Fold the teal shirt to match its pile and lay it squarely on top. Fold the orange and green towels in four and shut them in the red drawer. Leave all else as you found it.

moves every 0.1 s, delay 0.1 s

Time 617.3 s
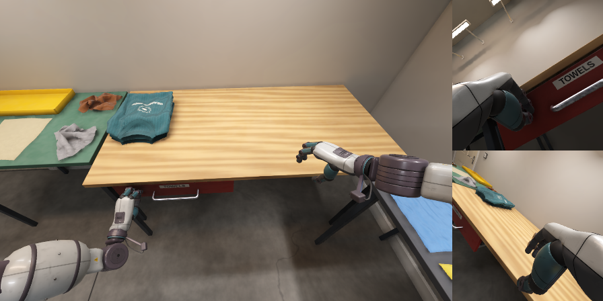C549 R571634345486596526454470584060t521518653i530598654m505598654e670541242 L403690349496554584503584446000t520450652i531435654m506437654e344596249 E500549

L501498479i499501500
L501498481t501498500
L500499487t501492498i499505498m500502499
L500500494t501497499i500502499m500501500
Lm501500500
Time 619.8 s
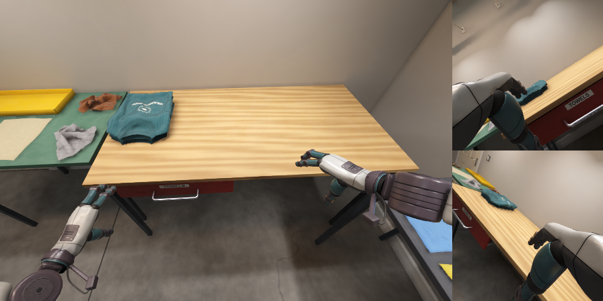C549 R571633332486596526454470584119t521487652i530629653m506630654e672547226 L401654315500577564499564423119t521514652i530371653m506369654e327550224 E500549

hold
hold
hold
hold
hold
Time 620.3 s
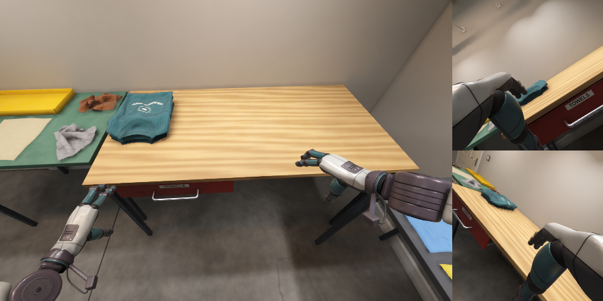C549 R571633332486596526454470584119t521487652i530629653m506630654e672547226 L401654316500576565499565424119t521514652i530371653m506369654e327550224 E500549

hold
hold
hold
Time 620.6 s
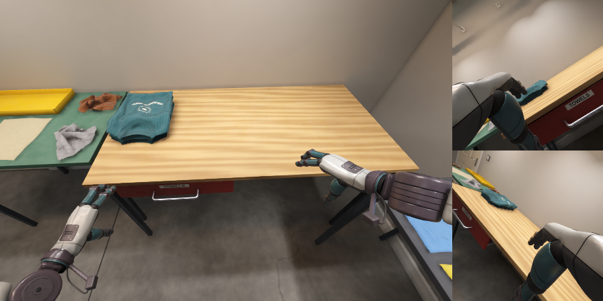C549 R571633332486596526454470584119t521487652i530629653m506630654e672547226 L401654316500576565499565424119t521514652i530371653m506369654e327550224 E500549

hold
hold
hold
hold
hold
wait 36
done
